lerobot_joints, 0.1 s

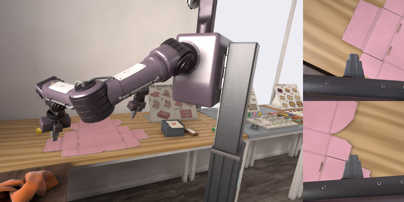R joints 87 22 -109 101 -72 -32 2, 497 -78 888, 41 -10 -91, -23 -97 0, 0. L joints 30 62 -31 86 -63 -21 -103, 561 397 887, 41 -10 -91, -23 -97 0, 0. Torso joints 771. Base. Camera -202 769 1261, 53 -81 -23, -83 -56 6
{"right_j1.pos": 87.0, "right_j2.pos": 22.2, "right_j3.pos": -109.2, "right_j4.pos": 101.4, "right_j5.pos": -71.6, "right_j6.pos": -31.8, "right_j7.pos": 2.3, "right_grip.pos": 0, "left_j1.pos": 29.9, "left_j2.pos": 61.6, "left_j3.pos": -31.4, "left_j4.pos": 86.1, "left_j5.pos": -63.1, "left_j6.pos": -21.0, "left_j7.pos": -103.1, "left_grip.pos": 0, "t1.pos": 770.8, "forward.pos": 0.0, "left.pos": 0.0, "turn_left.pos": 0.0}

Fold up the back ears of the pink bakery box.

{"right_j1.pos": 83.6, "right_j2.pos": 21.9, "right_j3.pos": -112.3, "right_j4.pos": 95.9, "right_j5.pos": -64.5, "right_j6.pos": -33.6, "right_j7.pos": -3.7, "right_grip.pos": 0, "left_j1.pos": 26.6, "left_j2.pos": 60.3, "left_j3.pos": -33.2, "left_j4.pos": 83.7, "left_j5.pos": -56.9, "left_j6.pos": -20.9, "left_j7.pos": -106.8, "left_grip.pos": 0, "t1.pos": 771.0, "forward.pos": 0.0, "left.pos": 0.3, "turn_left.pos": 0.0}
